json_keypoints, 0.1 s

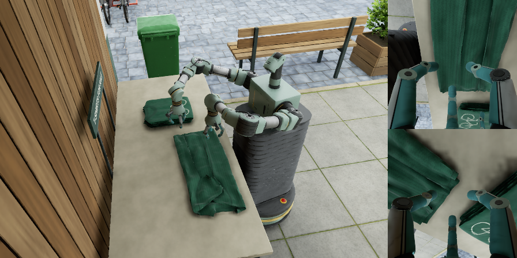R 560 -220 923, 0 0 -100, -3 -100 0, 67, tips 0 -42 146, 36 21 146, -35 20 146. L 429 21 973, 0 0 -100, 93 37 1, 61, tips 0 39 146, 33 -19 147, -33 -19 147. Base. Camera 961 1182 2117, -26 -71 -65, -93 37 -4
{"right": {"points": [560.3, -220.3, 1043.1, 561.6, -177.0, 923.1, 559.2, -263.8, 923.2], "thumb": [0.0, -42.3, 146.4], "index": [35.8, 20.6, 146.0], "middle": [-35.1, 20.4, 146.2]}, "left": {"points": [428.1, 20.6, 1093.3, 466.4, 35.8, 973.5, 390.8, 6.1, 973.1], "thumb": [0.0, 38.6, 146.5], "index": [33.4, -19.5, 146.8], "middle": [-33.4, -19.4, 146.7]}, "base": [0.0, 0.0, 0.000]}

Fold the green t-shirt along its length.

{"right": {"points": [561.9, -220.2, 1033.6, 563.8, -177.3, 913.6, 560.0, -263.2, 913.6], "thumb": [0.0, -42.3, 147.4], "index": [36.8, 21.6, 146.0], "middle": [-37.1, 21.4, 146.2]}, "left": {"points": [415.4, -16.1, 1079.1, 449.3, 5.8, 959.1, 381.7, -38.9, 959.2], "thumb": [0.0, 37.9, 146.4], "index": [33.5, -19.7, 146.8], "middle": [-33.5, -19.6, 146.7]}}
